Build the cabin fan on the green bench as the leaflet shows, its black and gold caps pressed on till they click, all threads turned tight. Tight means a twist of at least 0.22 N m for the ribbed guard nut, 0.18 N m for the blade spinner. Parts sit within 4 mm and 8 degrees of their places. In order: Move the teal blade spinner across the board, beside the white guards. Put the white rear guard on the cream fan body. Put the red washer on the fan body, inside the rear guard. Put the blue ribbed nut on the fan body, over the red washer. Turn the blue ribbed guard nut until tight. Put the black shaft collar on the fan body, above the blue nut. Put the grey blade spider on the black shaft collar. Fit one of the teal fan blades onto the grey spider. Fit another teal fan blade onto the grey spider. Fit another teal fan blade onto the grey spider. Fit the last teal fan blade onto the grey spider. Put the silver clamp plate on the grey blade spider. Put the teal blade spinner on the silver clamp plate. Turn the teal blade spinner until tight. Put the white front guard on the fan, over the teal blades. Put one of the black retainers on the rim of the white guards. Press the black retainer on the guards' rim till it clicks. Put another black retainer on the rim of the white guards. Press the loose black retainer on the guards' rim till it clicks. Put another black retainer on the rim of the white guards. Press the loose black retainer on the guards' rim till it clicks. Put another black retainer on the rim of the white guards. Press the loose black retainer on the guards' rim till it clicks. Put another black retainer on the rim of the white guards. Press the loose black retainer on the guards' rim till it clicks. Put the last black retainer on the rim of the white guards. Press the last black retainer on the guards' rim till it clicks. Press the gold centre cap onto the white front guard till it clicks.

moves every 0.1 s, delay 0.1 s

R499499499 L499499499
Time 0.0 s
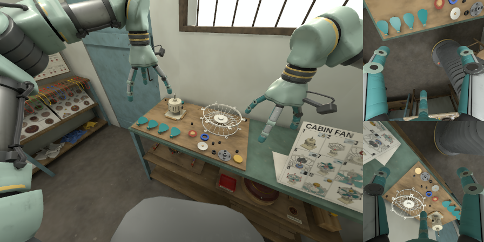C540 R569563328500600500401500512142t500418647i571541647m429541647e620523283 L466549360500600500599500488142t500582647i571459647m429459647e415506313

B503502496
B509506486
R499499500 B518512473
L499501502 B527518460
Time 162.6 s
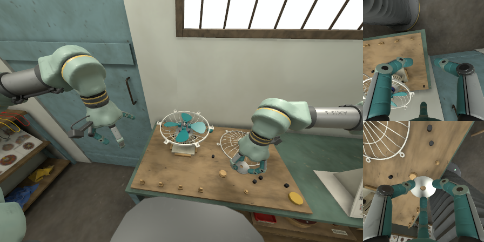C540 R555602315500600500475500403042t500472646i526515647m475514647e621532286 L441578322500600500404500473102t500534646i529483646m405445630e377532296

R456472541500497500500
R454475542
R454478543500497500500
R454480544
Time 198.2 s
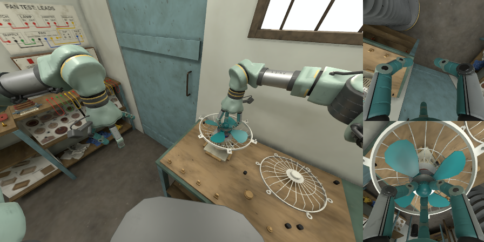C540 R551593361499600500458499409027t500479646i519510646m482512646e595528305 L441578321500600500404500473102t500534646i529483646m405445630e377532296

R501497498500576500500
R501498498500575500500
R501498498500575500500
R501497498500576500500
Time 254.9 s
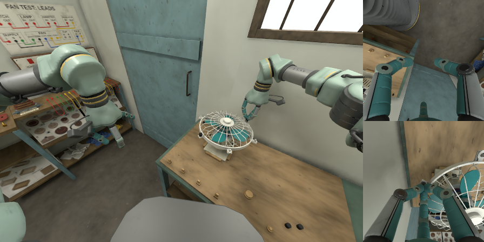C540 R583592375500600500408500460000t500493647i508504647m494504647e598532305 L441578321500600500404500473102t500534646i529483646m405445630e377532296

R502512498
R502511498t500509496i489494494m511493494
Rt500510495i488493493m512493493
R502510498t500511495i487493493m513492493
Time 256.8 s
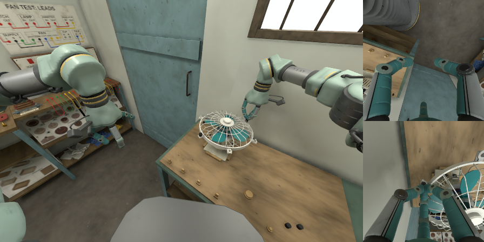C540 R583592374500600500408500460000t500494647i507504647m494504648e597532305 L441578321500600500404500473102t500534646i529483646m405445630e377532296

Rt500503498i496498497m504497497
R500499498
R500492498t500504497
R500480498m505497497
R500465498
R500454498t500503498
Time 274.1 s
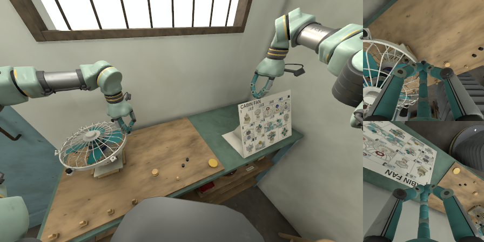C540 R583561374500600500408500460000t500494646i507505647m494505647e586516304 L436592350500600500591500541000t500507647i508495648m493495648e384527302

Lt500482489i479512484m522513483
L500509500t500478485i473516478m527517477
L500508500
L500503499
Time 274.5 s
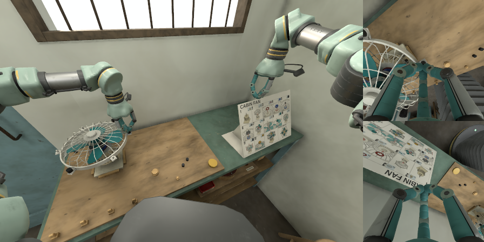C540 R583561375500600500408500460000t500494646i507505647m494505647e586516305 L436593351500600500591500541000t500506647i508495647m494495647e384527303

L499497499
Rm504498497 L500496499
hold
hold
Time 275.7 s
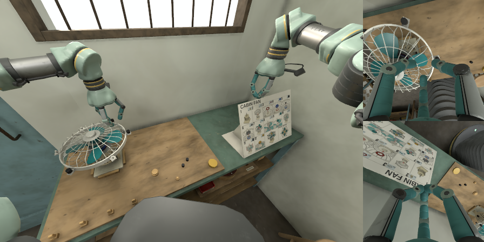C540 R583561374500600500408500460000t500494646i507505647m494505647e586516304 L418578351501600501564499577044t500531646i526485647m474485646e377522292

L433488500499454501500t500501500i502499500
L433493500500453501500
L434497500500453501500
L434502499500453501500
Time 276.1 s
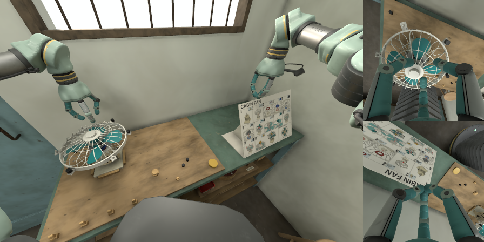C540 R583561374500600500408500460000t500494646i507505647m494505647e586516304 L398575351501600500522499598048t500532647i527484647m473484646e373524286

L435507499500454501500
L436514499500455501500
L438520500500458501500
L441529500500461501500
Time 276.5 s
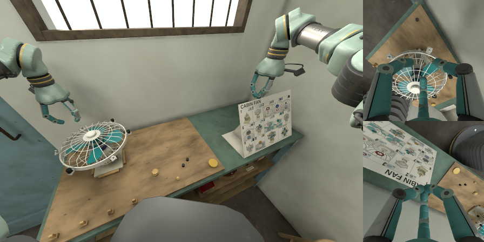C540 R583561374500600500408500460000t500494646i507505647m494505647e586516304 L373580351500600500462500592048t500532647i527484647m472484646e368530280

L446536500500465501500
Rt500504499 L454545499500474501500
L462551499500483501500
L472557498
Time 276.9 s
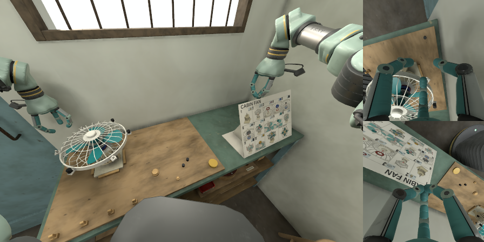C540 R583561374500600500408500460000t500494646i507505647m494505647e586516304 L358592351500600500434500576048t500532647i527484647m473484646e366535280

L480560498
L488563499501499501500
L493563499
L497557498
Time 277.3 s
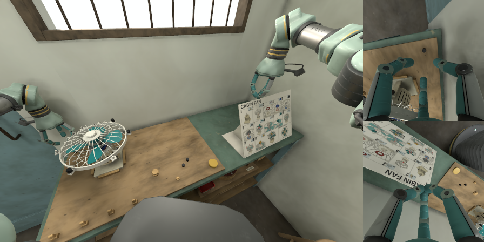C540 R583561374500600500408500460000t500494647i507505647m494506647e587516304 L350616351499600499431500572048t500532647i527484647m473484646e366546283

L499548498
L500531498
hold
hold
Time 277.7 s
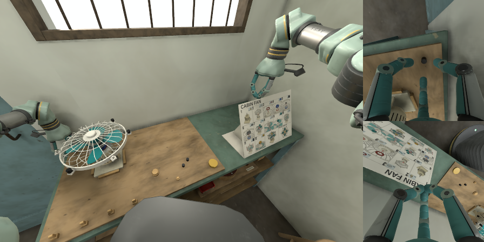C540 R583561374500600500408500460000t500494647i507505647m494506647e587516304 L350630351499600500431500572048t500532647i527484647m473484646e367551284

hold
hold
hold
L500507499t500496500i496502500m503502500
L498515500t500488500i489506500m510506500
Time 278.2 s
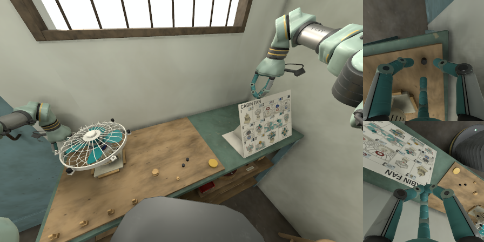C540 R583561374500600500408500460000t500494647i507505647m494506647e587516304 L350630351499600500431499572048t500532647i527484647m473484646e367551284

L498519499500500499500t500488500
L499517499t500488500i489507500m510506500
L500510499t500489500i490506500m510506500
L501504499t500495500i495503500m504503500
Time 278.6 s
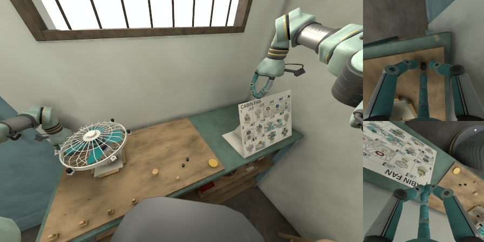C540 R583561374500600500408500460000t500494647i507505647m494506647e587516304 L349636351500600500431500572022t500518647i516491647m483490647e368555286

Lt500496500i496503499m504503500
Lt500497499i496503498m503502498
Lt500492496i490506494m509505495
Lt500488494i484509491m515508491
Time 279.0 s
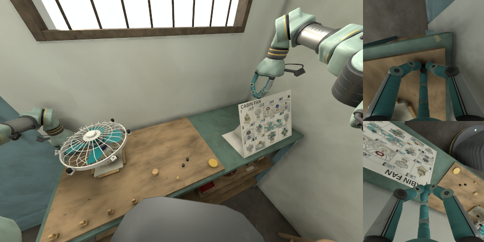C540 R583561374500600500408500460000t500494647i507505647m494506647e586516304 L349637351500600500431500572012t500513647i512494647m487493646e368555286

Lt500488493i484508490m515509491
Lt500489494
Li485507491
L501495498m515509491
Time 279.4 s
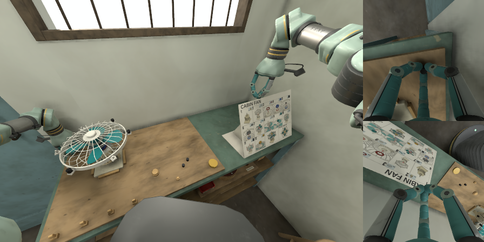C540 R583561374500600500408500460000t500494647i507505647m494506647e587516304 L349637351500600500431500572008t500511645i510495645m488493646e368555286

L501483498500499500500
L502467498
L502451499500497500500
L503441499500496500500
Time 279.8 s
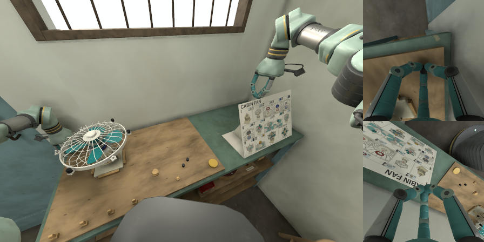C540 R583561374500600500408500460000t500494647i507505647m494506647e587516304 L349631351500600500430500572008t500511645i510495645m488493646e367551284

L504436499500495501500
L507435500500495501500
L511435501500495500500
L516437501500495500500i485506492
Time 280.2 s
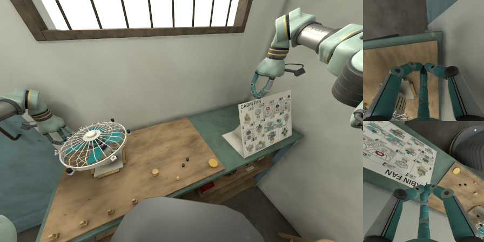C540 R583561374500600500408500460000t500494647i507505647m494506647e587516304 L350610352500600501426499568008t500511645i510495645m488493646e366544282

L526442503499495500500
L536450505499495500500e510474509
L547465508499495500500e511480512
L554481509500495500500
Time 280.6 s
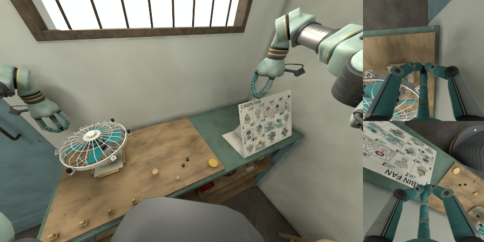C540 R583561374500600500408500460000t500494647i507505647m494506647e587516304 L359591353500600500422500563008t500511645i510494646m488493646e368536283

L550498508500496500500
L541508506500497500500
Rm505498498 L525509503
L513504501
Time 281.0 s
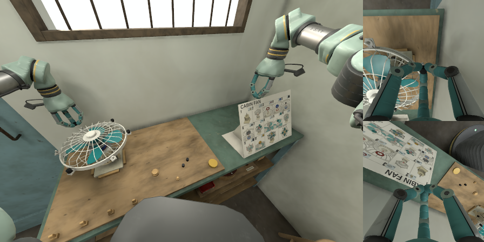C540 R583561374500600500408500460000t500494647i507505647m494506647e586516304 L375591357499600500420499559008t500511645i510494646m488493646e369536286

hold
L502498498500500499500
L501498498
hold
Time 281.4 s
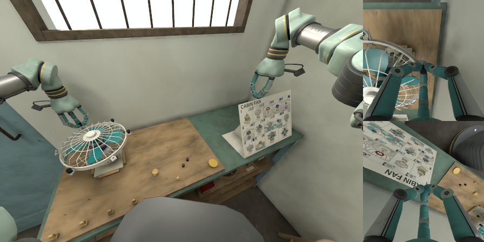C540 R583561374500600500408500460000t500494647i507505647m494506647e587516304 L377592357500600500419500559008t500511645i510494646m488493646e369536286

hold
hold
L499498498
L498499497
L498501497
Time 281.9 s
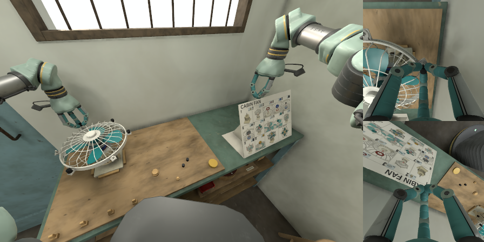C540 R583561374500600500408500460000t500494647i507505647m494506647e587516304 L376592357500600500419500559008t500511645i510494646m488493646e369536286

L499503498
L501504499
L501504499
L501504498
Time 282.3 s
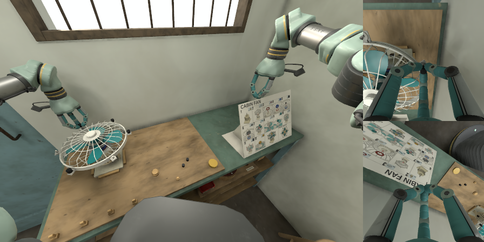C540 R583561374500600500408500460000t500494647i507505647m494506647e587516304 L376593357500600500419500559008t500511645i510494646m488493646e369537286

Rm506497497 L501503498
L501503498
L501502499i485505492m516509491
L501501499
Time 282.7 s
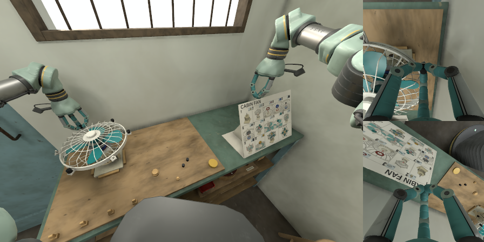C540 R583561374500600500408500460000t500494647i507505647m494506647e587516304 L376595356500600500419500559008t500511645i510494646m488493646e369538286

hold
hold
hold
Lt500495498i492503496m509505496
Lt500501500i499500500m501500500
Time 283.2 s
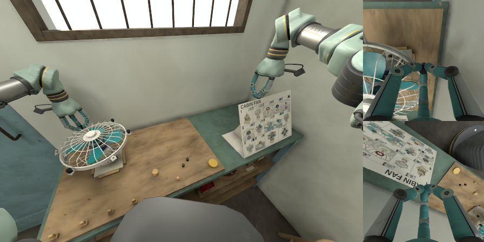C540 R583561374500600500408500460000t500494647i507505647m494506647e587516304 L376596357500600500419500559008t500511645i510494646m487493646e369538286

Rm505498497 L502498498t500502500i501499500m499499500
L503498498t500503500i502499500m498499500
L503495498t500503499i503498499m497498499
L503492498t500505500i505497500m496498500
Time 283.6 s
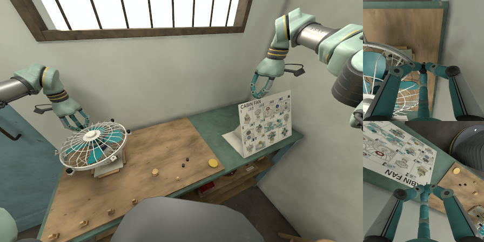C540 R583561374500600500408500460000t500494647i507505647m494506647e587516304 L376596356500600500419500559014t500514646i512493646m486492646e369538286

L502487499t500505500i505497500m497498500
L501484499t500504501
L501486499
Lt500501501
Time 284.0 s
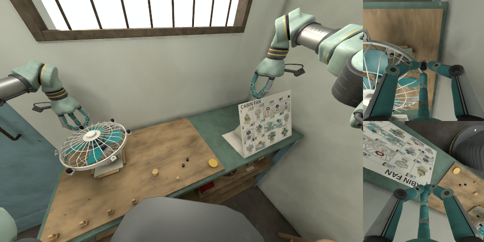C540 R583561374500600500408500460000t500494647i507505647m494506647e586516304 L376592357500600500419500559023t500519646i517490646m482490646e369536286

hold
hold
hold
Lt500495500i497502500m504502500
L501498498501499501500
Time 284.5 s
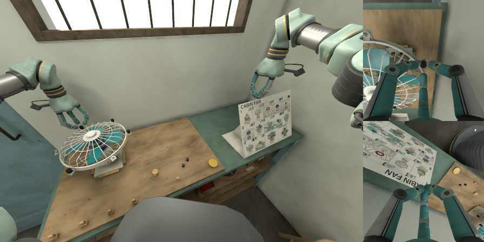C540 R583561374500600500408500460000t500494647i507505647m494506647e587516304 L376591357500600500419500559024t500520647i517490646m482490646e369536286

Lt500495500
Lt500495500i497502500m504502500
L501498499500501500500t500495500i497502500m504502500
Lt500495500i497502500m504502500
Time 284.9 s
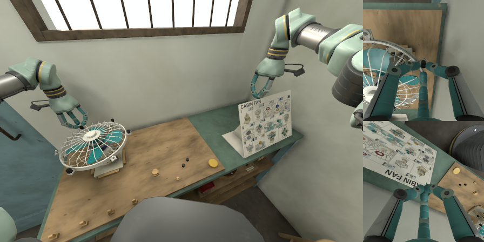C540 R583561374500600500408500460000t500494647i507505647m494506647e587516304 L376591357499600501419499559012t500512647i513492646m487492646e369536285

Lt500495500i496502500m504503500
L501499498t500495500i496502500m504503500
L501502498t500495500i496502500m504503500
L500505498i496503500m504502500
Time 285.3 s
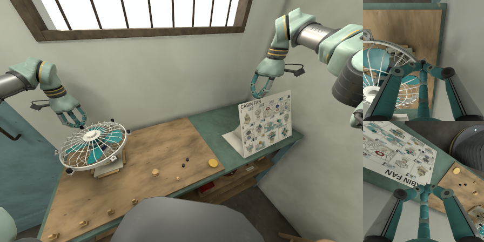C540 R583561374500600500408500460000t500494647i507505647m494506647e586516304 L376591356500600500419500559002t500507647i509494646m492495647e369536285

L501509498i496503500m505503500
L501511498i496503500
L501511498t500495497i495503497m506504496
Lt500486492i485509490m516509489
